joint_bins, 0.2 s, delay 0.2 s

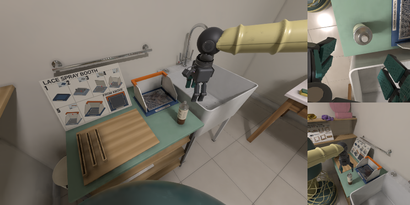R joints 135 46 60 122 -66 -77 -33, 601 -153 246, 9 0 -100, 98 16 8, 85. Torso joints 525. Base. Camera 133 6 599, 73 5 -68, 7 -100 0

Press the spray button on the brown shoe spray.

133 133 129 136 113 133 135 194 128 128 128 128
